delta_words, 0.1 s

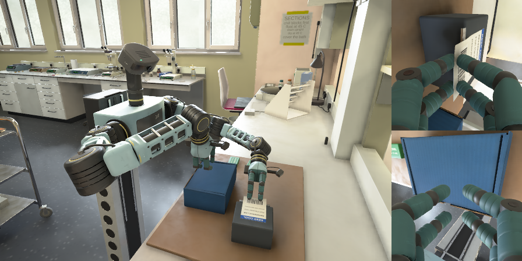R 32 416 758, 16 88 44, -29 47 -84, 13, tips 19 -15 131, 19 14 131, -19 14 131, -19 -14 131. L 198 520 695, -25 47 -85, -13 -88 -45, 0, tips 18 7 130, 19 -6 131, -19 -7 131, -19 6 132. Base. Camera 608, 0 36 93, 100 1 0

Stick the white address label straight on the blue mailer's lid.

R right 0 tipaway 0 open 1t500500500i500501500m500501500r500499500 L up 3 tipaway 0t500493497i500513493m500511495r500486493 B500500500
